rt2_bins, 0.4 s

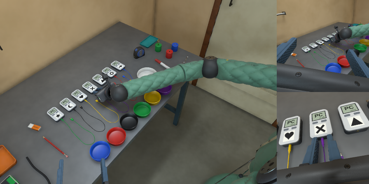R 925 357 18, 83 17 -53, 20 -98 0, 20. L 499 634 264, 88 -47 -7, -47 -82 -34, 110. Camera 207 656 869, 50 -42 -76, -64 -77 -1

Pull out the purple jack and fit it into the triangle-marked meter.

0 128 128 128 128 128 128 255 128 128 128 128 128 128 0
